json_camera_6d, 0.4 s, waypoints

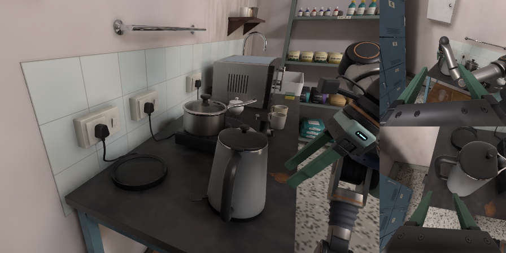R 200 88 420, -55 69 47, 33 -34 88, 52. L 644 -11 278, -98 -2 19, 15 -67 73, 80. Camera 436, 1 -92 -40
{"right": {"position": [0.200, 0.088, 0.420], "rotation": [-0.764, -0.643, 0.045, 0.334, -0.336, 0.881], "gripper": 0.052}, "left": {"position": [0.644, -0.011, 0.278], "rotation": [-0.111, -0.747, -0.656, 0.153, -0.665, 0.731], "gripper": 0.080}}

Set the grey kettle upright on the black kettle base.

{"right": {"position": [0.124, 0.114, 0.438], "rotation": [-0.709, -0.703, 0.050, 0.385, -0.327, 0.863], "gripper": 0.052}, "left": {"position": [0.644, -0.011, 0.279], "rotation": [-0.111, -0.747, -0.656, 0.153, -0.665, 0.731], "gripper": 0.080}}
